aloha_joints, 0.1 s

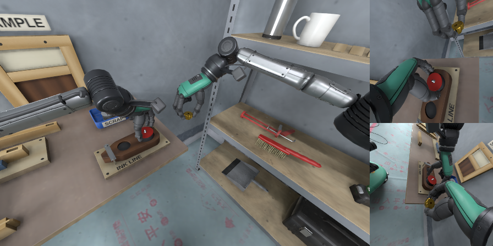R joints 110 48 -86 83 122 -75 -55, 574 -145 116, -1 1 -100, 2 100 1, 23, tips 15 27 124, 24 65 125, 6 64 125, -10 43 56, -22 42 51. L joints 96 33 -77 105 56 -73 48, 573 3 66, 0 0 -100, -91 42 0, 60, tips 15 -9 124, 23 -84 126, 6 -84 125, -10 -40 64, -21 -40 58. Torso joints 131. Base. Camera 214 -23 392, 73 -23 -64, -24 -97 7
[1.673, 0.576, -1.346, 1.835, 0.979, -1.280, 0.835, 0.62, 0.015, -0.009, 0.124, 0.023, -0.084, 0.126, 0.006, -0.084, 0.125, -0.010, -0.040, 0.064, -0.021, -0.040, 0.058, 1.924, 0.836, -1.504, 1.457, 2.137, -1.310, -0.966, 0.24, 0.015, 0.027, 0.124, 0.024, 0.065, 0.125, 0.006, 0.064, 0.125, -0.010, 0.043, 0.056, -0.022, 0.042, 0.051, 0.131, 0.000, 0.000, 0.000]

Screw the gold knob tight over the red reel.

[1.733, 0.595, -1.313, 1.842, 1.057, -1.323, 0.808, 0.62, 0.015, -0.009, 0.124, 0.023, -0.084, 0.126, 0.006, -0.084, 0.125, -0.010, -0.040, 0.065, -0.021, -0.039, 0.059, 1.924, 0.836, -1.504, 1.458, 2.137, -1.310, -0.965, 0.08, 0.017, 0.043, 0.120, 0.022, 0.056, 0.122, 0.006, 0.057, 0.123, -0.010, 0.044, 0.055, -0.021, 0.042, 0.051, 0.131, 0.000, 0.000, 0.000]
